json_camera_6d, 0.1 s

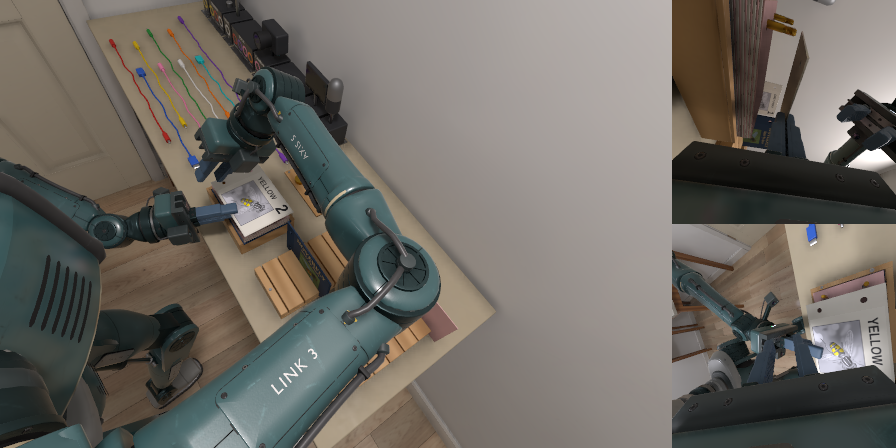R -219 -88 590, -66 43 61, 64 -10 76, 26. L -202 -26 649, 96 -19 20, 7 -52 -85, 1. Base. Camera 665, 14 -51 -85
{"right": {"position": [-0.219, -0.088, 0.590], "rotation": [-0.390, -0.898, 0.204, 0.638, -0.104, 0.763], "gripper": 0.026}, "left": {"position": [-0.202, -0.026, 0.649], "rotation": [-0.264, -0.831, 0.491, 0.072, -0.524, -0.849], "gripper": 0.001}, "base": [0.000, 0.000, 0.000]}

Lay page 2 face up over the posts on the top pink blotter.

{"right": {"position": [-0.239, -0.087, 0.604], "rotation": [-0.399, -0.894, 0.206, 0.659, -0.123, 0.742], "gripper": 0.026}, "left": {"position": [-0.203, -0.025, 0.653], "rotation": [-0.267, -0.819, 0.508, 0.104, -0.548, -0.830], "gripper": 0.000}, "base": [0.000, 0.000, 0.000]}
